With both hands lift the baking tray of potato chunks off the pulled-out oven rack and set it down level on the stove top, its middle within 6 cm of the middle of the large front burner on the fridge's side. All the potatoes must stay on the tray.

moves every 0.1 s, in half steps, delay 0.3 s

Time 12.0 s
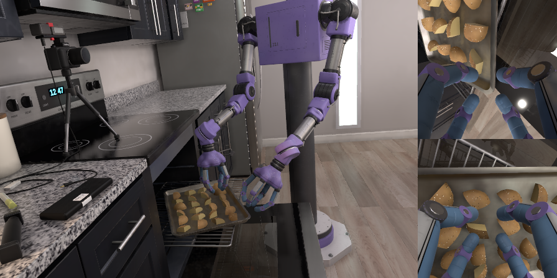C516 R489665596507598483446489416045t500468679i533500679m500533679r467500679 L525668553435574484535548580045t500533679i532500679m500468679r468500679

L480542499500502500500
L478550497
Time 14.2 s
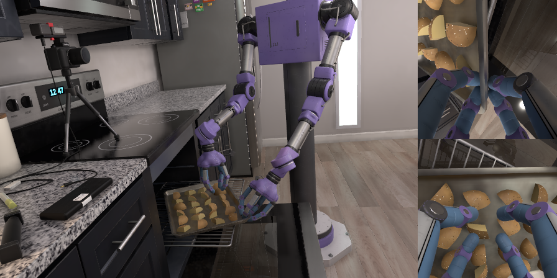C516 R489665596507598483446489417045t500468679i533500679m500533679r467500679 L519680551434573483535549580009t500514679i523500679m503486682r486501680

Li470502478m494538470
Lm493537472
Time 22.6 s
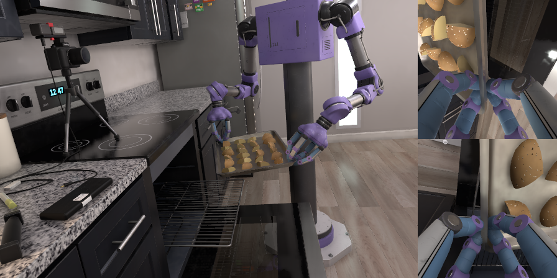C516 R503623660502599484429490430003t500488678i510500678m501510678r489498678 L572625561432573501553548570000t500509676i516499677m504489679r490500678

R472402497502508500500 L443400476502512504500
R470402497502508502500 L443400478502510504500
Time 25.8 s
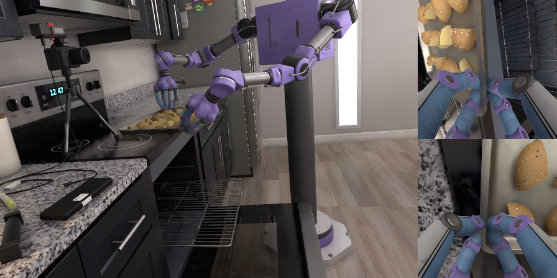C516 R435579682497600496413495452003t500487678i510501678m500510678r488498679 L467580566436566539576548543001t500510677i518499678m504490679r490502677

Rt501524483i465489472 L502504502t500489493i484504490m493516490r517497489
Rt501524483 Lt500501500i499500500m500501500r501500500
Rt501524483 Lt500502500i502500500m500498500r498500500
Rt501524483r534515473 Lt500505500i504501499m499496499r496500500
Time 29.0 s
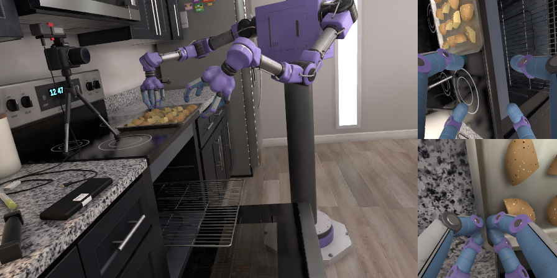C516 R411578703497600496413495451004t500487678i511499678m502510678r490499678 L485556560437565541577547543099t500559679i560500679m500440679r440500679

Rt502525483m497466473
Rt502525483i465487473
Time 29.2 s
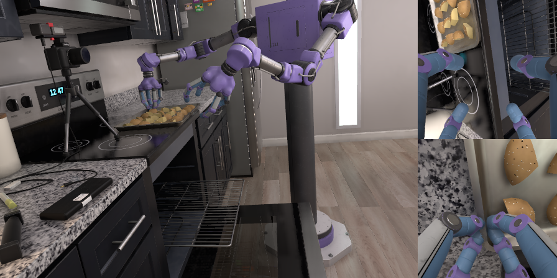C516 R408579706497600496413495451004t500487678i511499678m503510678r490499678 L485556560437565541577547543099t500559679i560500679m500440679r440500679

Rt502525483
R502502502t502519488i471494480m498473481r526511481
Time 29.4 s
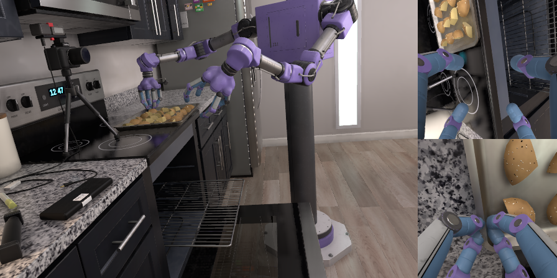C516 R407579707497600496413495451004t500487678i511499678m503510678r490499678 L485556560437565541577547543099t500559679i560500679m500440679r440500679

Rt501507496i490496494m499490494r509504495
R502500502t500499500i501500500m500501500r499500500
R502498502t500497500i503500500m500503500r497500500
R502496500t500495500i504500500m500505500r495501500
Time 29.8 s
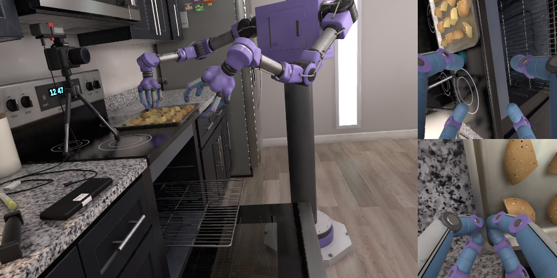C516 R407579707497600496413495451004t500486678i511499678m503510678r490499678 L485556560437565541577547543099t500559679i560500679m500440679r440500679

R500492500t500483500i517500499m499516500r481501499
R498484502t500491500i506500500m498507500r491501500
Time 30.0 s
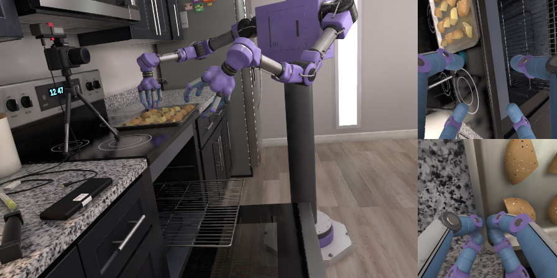C516 R407578707497600496413496451006t500485679i512499679m503511678r489498679 L485556560437565541577547543099t500559679i560500679m500440679r440500679

R494458508t500486500i515501501m498516501r484501501
R490434510502500498500t500481500i522501501m498523501r479501501
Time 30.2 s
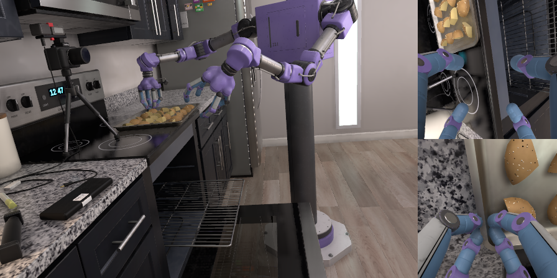C516 R407578707497600497413496451011t500483679i515499679m503514678r486499679 L485556560437565541577547543099t500559679i560500679m500440679r440500679

R482424509t500477499i532500500m499533500r469500500
R478432503502500496500t500477500i528500500m500529500r472500500
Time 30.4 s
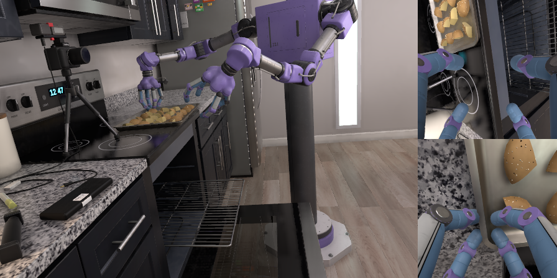C516 R407577707497600497413496451030t500472679i523499678m502522678r476499678 L485556560437565541577547543099t500559679i560500679m500440679r440500679

R476436499504500496500i518500500m500518500r482500500
R478444495
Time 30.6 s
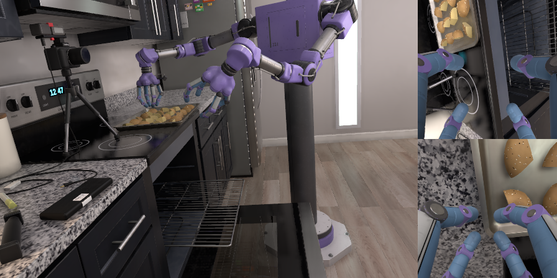C516 R406568708497600498413497451058t500459679i536500679m500536679r463500679 L486556560437565541577547543099t500559679i560500679m500440679r440500679

R480454495
R488472498502500498500
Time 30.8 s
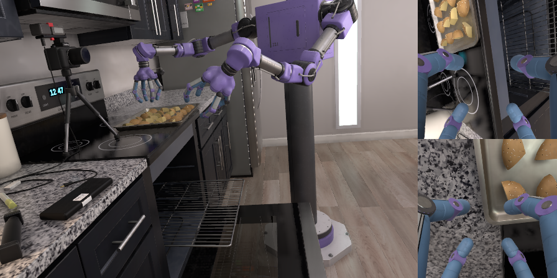C516 R404562709498600498413498451084t500448679i551500679m500552679r448500679 L486556560437565541577547543099t500559679i560500679m500440679r440500679

R500500500500500500500
hold
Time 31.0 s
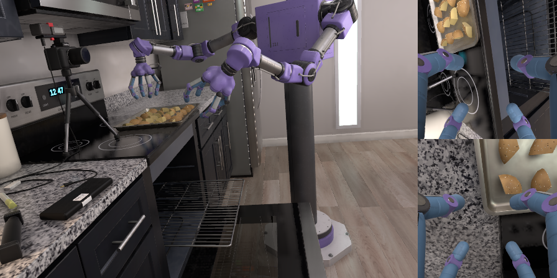C516 R401556708499600499413499451098t500441679i559500679m500559679r441500679 L485556560437565541577547543099t500559679i560500679m500440679r440500679

hold
R500500500
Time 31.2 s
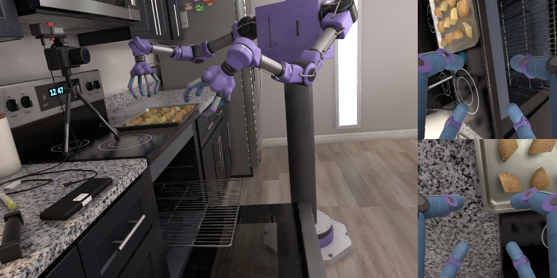C516 R401556709499600499413499451099t500441679i559500679m500559679r440500679 L485556560437565541577547543099t500559679i560500679m500440679r440500679

hold
R500504500
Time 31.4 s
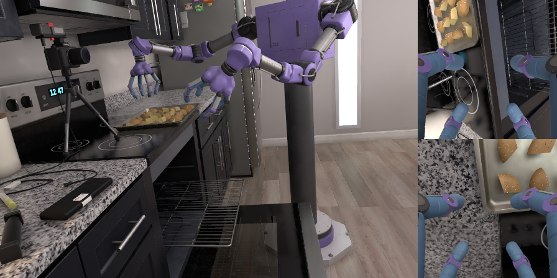C516 R402556708499600499413499451099t500441679i559500679m500559679r440500679 L485556560437565541577547543099t500559679i560500679m500440679r440500679

R500510500
R500520500
R500530500
R500532500
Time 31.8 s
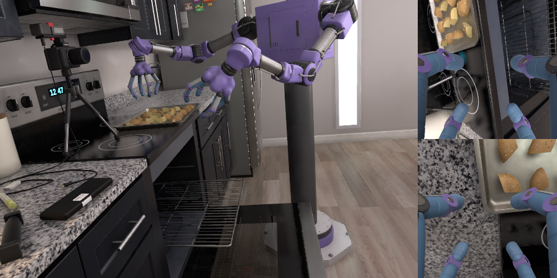C516 R402556708499600499413499451099t500441679i559500679m500559679r440500679 L485556560437565541577547543099t500559679i560500679m500440679r440500679

R500526500
R500516498
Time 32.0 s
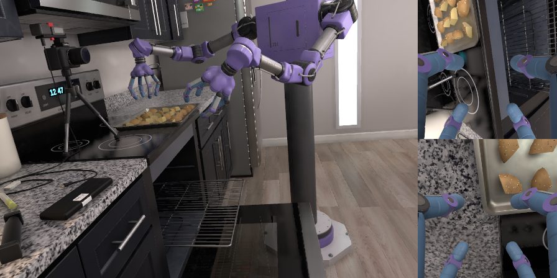C516 R401559708500600499413499451099t500441679i559500679m500559679r440500679 L485556560437565541577547543099t500559679i560500679m500440679r440500679

hold
R500502500
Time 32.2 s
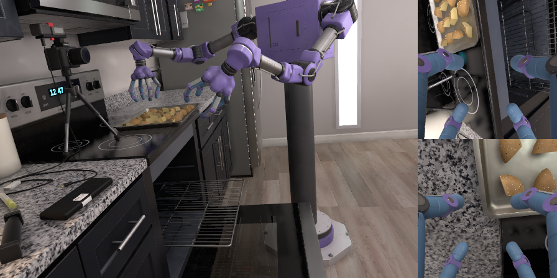C516 R401562708500600499413499451099t500441679i559500679m500559679r440500679 L485556560437565541577547543099t500559679i560500679m500440679r440500679

hold
hold
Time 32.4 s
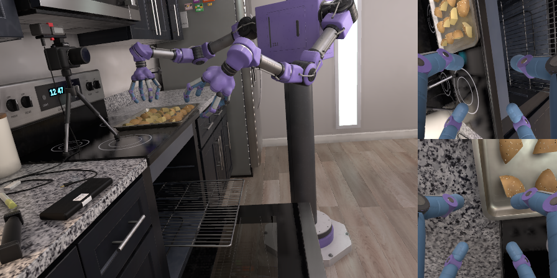C516 R401564708500600499413499451099t500441679i559500679m500559679r440500679 L486556560437565541577547543099t500559679i560500679m500440679r440500679

R505500518504500496500
R509502540506500490500
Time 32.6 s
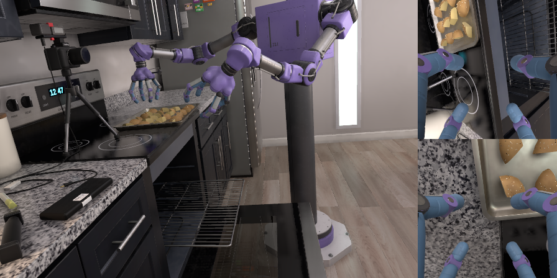C516 R401564708499600499413499451099t500441679i559500679m500559679r440500679 L486556560437565541577547543099t500559679i560500679m500440679r440500679

R514502564510500486500
R517502579511500482500
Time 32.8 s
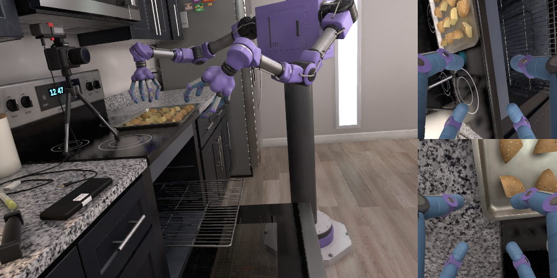C516 R402564708500600499413499451099t500441679i559500679m500559679r440500679 L485556560437565541577547543099t500559679i560500679m500440679r440500679

R519502587513500480500
R519504589515500477500
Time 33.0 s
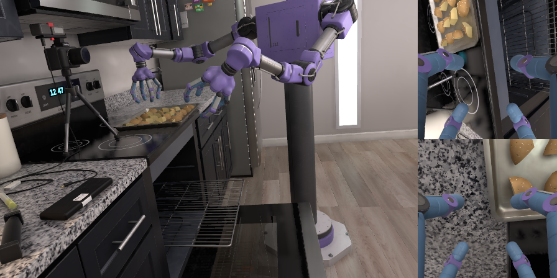C516 R403564714504600502413504451099t500441679i560500679m500559679r440500679 L486556560437565541577547543099t500559679i560500679m500440679r440500679

R519504587515500477500
R519504581513500480500
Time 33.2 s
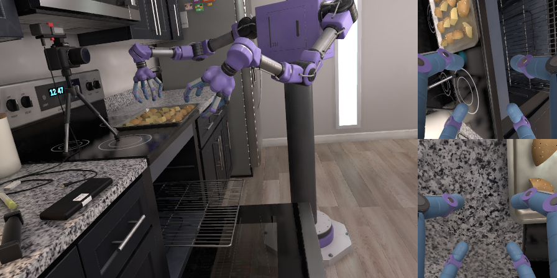C516 R405564723511599506413512451099t500441679i560500679m500559679r440500679 L486556560437565541577547543099t500559679i560500679m500440679r440500679

R514502566510500486500
R511502544508500490500
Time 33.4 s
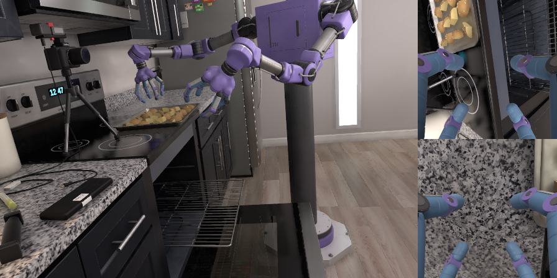C516 R407564732518598511415522452099t500441679i560500679m500559679r440500679 L486556560437565541577547543099t500559679i560500679m500440679r440500679

R507500520
hold
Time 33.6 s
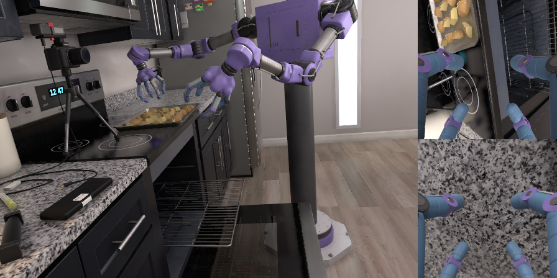C516 R409565740525596515417529453099t500441679i560500679m500559679r440500679 L486556560437565541577547543099t500559679i560500679m500440679r440500679

R500500502
hold
